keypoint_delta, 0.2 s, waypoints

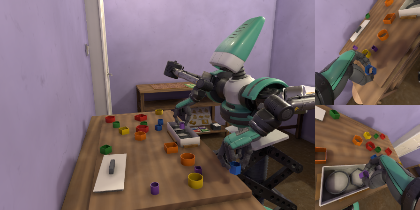R 116 361 1055, -1 100 -1, -90 -1 43, 19, tips 16 28 124, 24 63 125, 6 61 124, -10 43 56, -22 42 51. L 235 360 629, -1 100 -1, 97 1 -23, 28, tips 15 -22 124, 23 -66 125, 6 -65 125, -10 -42 56, -22 -41 51. Base. Camera 1282, -1 24 97, 100 3 0

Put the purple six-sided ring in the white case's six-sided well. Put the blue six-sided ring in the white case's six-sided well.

R500537503486499507513499494t501510498i499493498m500497500r500500500l501500500 L499500499487501505516501498t501490498i499505499m500506498r500500500l501500501 B500500500
